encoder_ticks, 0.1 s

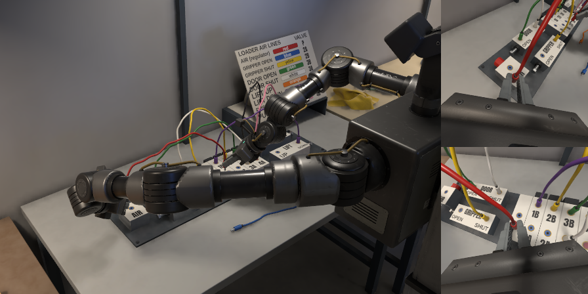R joints 96 -8 -117 85 -42 -32 -30, 608 134 119, 61 35 -71, 50 -87 0, 12. L joints 87 57 -116 48 -30 58 -130, 631 522 116, 38 -66 -65, -87 -50 0, 12. Torso joints 727. Base. Camera -410 987 1002, 66 -53 -53, -63 -78 0
3143,1951,722,3014,1567,1690,1704,12,3042,2696,730,2597,1704,2708,567,12,727,0,0,2048

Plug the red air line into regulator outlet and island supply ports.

3140,1950,720,3005,1572,1693,1698,0,3040,2691,731,2593,1705,2708,569,0,727,0,0,2048
